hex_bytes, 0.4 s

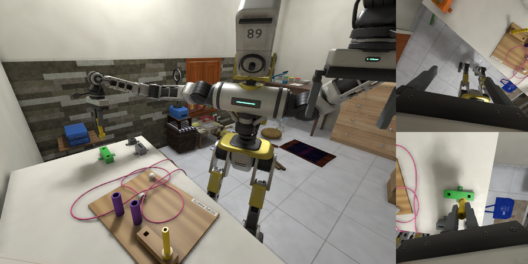R -478 340 796, -9 99 -15, -84 1 54, 16. L 294 118 331, 0 100 0, -90 0 43, 110. Base. Camera 526, 1 43 90, 100 -2 0

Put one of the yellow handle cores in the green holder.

7678A8A08801802832FF7800800800800800800000800800800
